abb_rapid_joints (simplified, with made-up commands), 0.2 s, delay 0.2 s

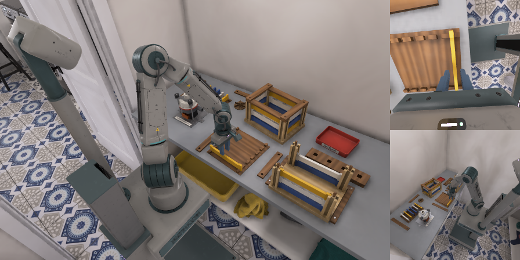R joints -44 26 -56 139 41 33 48, 384 -31 78, 0 0 -100, -100 6 0, 26. Torso joints 543. Base. Camera -205 -549 975, 47 55 -69, 67 -73 -13
MoveAbsJ [-44.3,25.7,-56.5,138.6,40.6,33.4,48.5], v10, fine, tool0;
g_MoveTo 25.9;
Set_torso [543.5];
Set_base [0.0,0.0,0.0];

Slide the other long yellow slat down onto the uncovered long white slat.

MoveAbsJ [-39.9,28.1,-51.5,138.8,45.3,31.0,44.9], v100, fine, tool0;
Set_base [0.2,0.0,0.0];
